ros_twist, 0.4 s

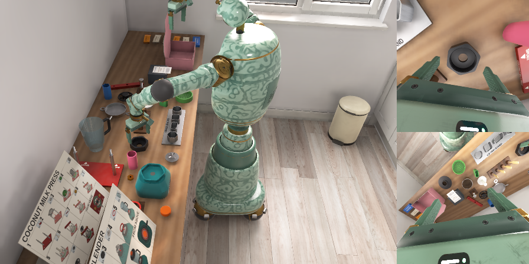R 412 1 490, 0 0 -100, 0 100 0, 110. L 362 464 75, 0 1 -100, 30 95 1, 103. Base. Camera -494 1497 1285, 34 -67 -66, -88 -48 4

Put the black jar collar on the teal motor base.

right_twist: {linear: {x: 0.000, y: 0.000, z: 0.000}, angular: {x: 0.00, y: 0.00, z: 0.00}}
right_gripper: {position: 0.110}
left_twist: {linear: {x: 0.002, y: -0.002, z: -0.012}, angular: {x: -0.01, y: -0.01, z: 0.01}}
left_gripper: {position: 0.103}
cmd_vel: {linear: {x: 0.000, y: 0.000}, angular: {z: 0.000}}
